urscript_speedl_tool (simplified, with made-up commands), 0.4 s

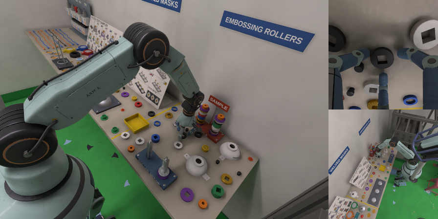R 178 656 588, 1 100 0, -100 1 -6, 54, tips 0 -35 147, 30 18 147, -30 18 147. Base. Camera 678, 7 65 76, 99 -11 0

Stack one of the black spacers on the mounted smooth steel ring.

speedl(in_tool([0.000, 0.000, 0.015, 0.00, 0.00, 0.00]), a=5)
rq_move(157)
set_thumb([0.000, 0.000, 0.000])
set_index([0.000, 0.000, 0.000])
set_middle([0.000, 0.000, 0.000])
set_base([0.000, 0.000, 0.000])
